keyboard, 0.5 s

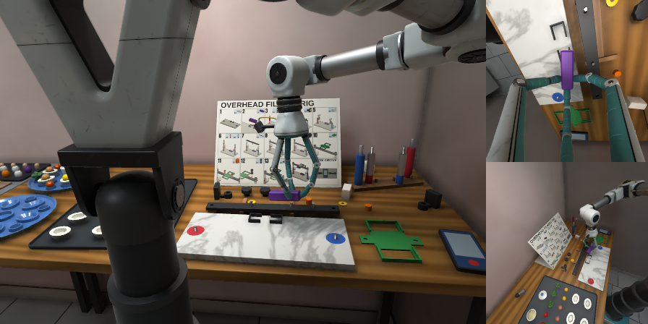R 113 356 703, 5 99 -17, 81 6 59, 24, tips 0 -18 199, 17 10 199, -15 8 198. Base. Camera 1253, -2 35 93, 100 5 0

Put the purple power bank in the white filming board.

> a29 f19 w4 k1 q9 j1 x15 index 0 -1 0
